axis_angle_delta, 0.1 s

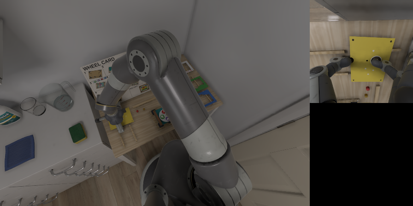R 216 496 14, 3 2 -100, 74 67 4, 52, tips 0 -39 161, 30 125 157, 0 37 164, -30 125 157. Base. Head 20 62. Camera 0 179 860, 44 16 -88, 35 -94 0

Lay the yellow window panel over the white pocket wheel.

position: 0.0 0.0 -0.2; rotation: 0.59 -0.78 0.21 0.1; thumb: 0.0 0.0 0.0; index: 0.0 0.0 0.0; middle: 0.0 0.0 0.0; ring: 0.0 0.0 0.0
base: 0.0 0.0 0.0
